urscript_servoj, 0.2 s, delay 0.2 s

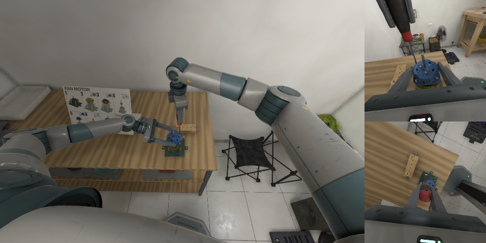R joints 78 -6 -85 77 -103 94 143, 569 166 1108, 0 -1 -100, -88 -48 0, 31. L joints 31 57 -63 99 125 -33 96, 531 188 973, 23 -86 -47, -97 -25 0, 83. Torso joints 924. Base. Head 16 51. Camera 129 25 1644, 61 18 -78, 28 -96 0
servoj([1.3642, -0.1008, -1.4784, 1.3456, -1.8037, 1.6366, 2.5024]) # right
rq_move(193) # right
servoj([0.5328, 1.0015, -1.0961, 1.7240, 2.1863, -0.5793, 1.6742]) # left
rq_move(91) # left
set_torso([0.924])
set_base([0.000, 0.000, 0.0000])
set_head([0.2829, 0.8831])

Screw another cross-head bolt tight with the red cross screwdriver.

servoj([1.3974, -0.0991, -1.4844, 1.3521, -1.7672, 1.6331, 2.1688]) # right
rq_move(255) # right
servoj([0.5336, 1.0031, -1.0985, 1.7269, 2.1833, -0.5749, 1.6794]) # left
rq_move(111) # left
set_head([0.2854, 0.8830])
